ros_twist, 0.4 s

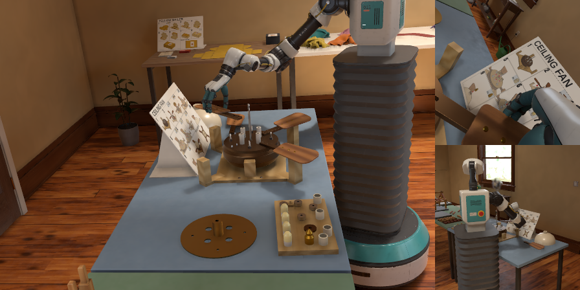R 514 -514 954, 13 -5 -99, 92 -37 14, 70, tips 14 3 124, 23 87 126, 7 88 126, -10 43 56, -22 42 51. Base. Camera 2040 412 1524, -79 -49 -38, -49 87 -9

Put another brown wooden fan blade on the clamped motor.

twist: {linear: {x: -0.018, y: -0.015, z: -0.116}, angular: {x: -0.02, y: -0.01, z: -0.07}}
gripper: {position: 0.055}
thumb: {thumb_x: 0.000, thumb_y: 0.000, thumb_z: 0.000}
index: {index_x: 0.000, index_y: 0.000, index_z: 0.000}
middle: {middle_x: 0.000, middle_y: 0.000, middle_z: 0.000}
ring: {ring_x: 0.000, ring_y: 0.000, ring_z: 0.000}
little: {little_x: 0.000, little_y: 0.000, little_z: 0.000}
cmd_vel: {linear: {x: 0.000, y: 0.000}, angular: {z: 0.000}}
